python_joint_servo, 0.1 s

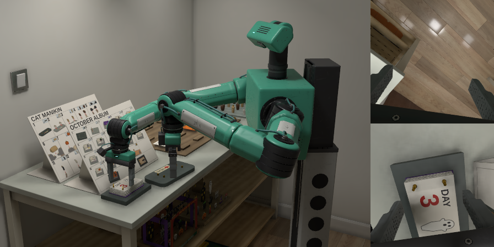R joints 80 -5 -83 58 -103 91 3, 658 124 73, 1 0 -100, 86 -51 0, 85. L joints 110 77 -93 118 102 -102 43, 457 407 251, 0 0 -100, 0 100 0, 110. Torso joints 583. Base. Camera 453 1839 876, -2 -95 -32, -100 2 0
right.servo_j([1.399, -0.083, -1.442, 1.014, -1.799, 1.590, 0.047])
right.gripper.move(0.085)
left.servo_j([1.919, 1.340, -1.623, 2.065, 1.779, -1.783, 0.745])
left.gripper.move(0.110)
torso.move(0.583)
base.move(0.000, 0.000, 0.000)

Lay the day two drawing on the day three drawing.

right.servo_j([1.397, 0.035, -1.435, 1.209, -1.788, 1.618, 0.121])
left.servo_j([1.920, 1.339, -1.623, 2.066, 1.779, -1.784, 0.747])
